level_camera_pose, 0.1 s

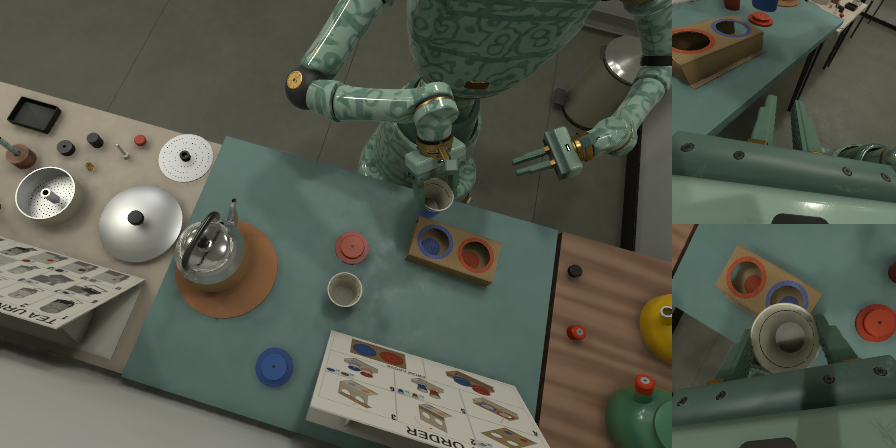R 252 849 366, 22 85 -48, -91 0 -42, 67. L 482 928 484, -91 38 -19, -20 1 98, 19. Base. Camera 1019, 4 94 34, 100 -5 0
R563712341522585452409500458067 L620732371409538481480501598019 B500500500

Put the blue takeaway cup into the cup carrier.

R565715336522585452409500458066 L621732371
